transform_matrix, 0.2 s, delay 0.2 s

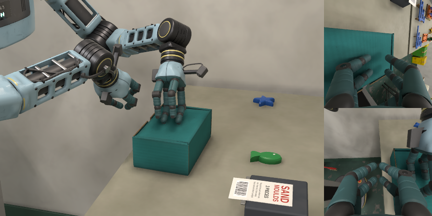R 387 46 911, 2 74 -67, 100 -3 1, 3, tips 19 -10 131, 19 10 131, -19 10 131, -19 -10 131. L 505 30 884, 10 -64 -76, -9 -77 64, 29, tips 19 23 131, 19 -23 131, -19 -19 130, -19 23 131. Base. Camera 787 -1004 1346, -26 89 -38, 96 27 -1
right matrix: 0.014 1.000 0.024 0.387 0.671 -0.027 0.741 0.046 0.741 0.005 -0.671 0.911; gripper: 0.003; thumb: 0.019 -0.010 0.131; index: 0.019 0.010 0.131; middle: -0.019 0.010 0.131; ring: -0.019 -0.010 0.131
left matrix: 0.991 -0.088 0.103 0.505 -0.001 -0.767 -0.641 0.030 0.136 0.635 -0.760 0.884; gripper: 0.029; thumb: 0.019 0.023 0.131; index: 0.019 -0.023 0.131; middle: -0.019 -0.019 0.130; ring: -0.019 0.023 0.131
base: 0.000 0.000 0.000

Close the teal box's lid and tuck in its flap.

right matrix: 0.015 1.000 0.023 0.388 0.671 -0.027 0.741 0.045 0.742 0.005 -0.671 0.911; gripper: 0.004; middle: -0.019 0.010 0.132
left matrix: 0.986 -0.118 0.120 0.506 -0.021 -0.792 -0.610 0.045 0.167 0.599 -0.783 0.917; gripper: 0.038; thumb: 0.019 0.028 0.131; index: 0.019 -0.028 0.131; middle: -0.019 -0.038 0.132; ring: -0.019 0.027 0.131
